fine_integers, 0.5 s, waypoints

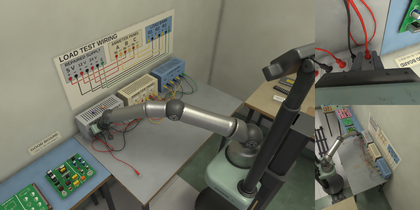R 739 427 861, 50 24 -83, 0 96 28, 26. Base. Camera -112 799 1868, 51 -54 -67, -73 -68 -1
73928,42652,86072,969,25988,3685,2632,0,0,0

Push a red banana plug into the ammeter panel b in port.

69653,41823,89350,-1718,26181,4111,2632,3,9,0
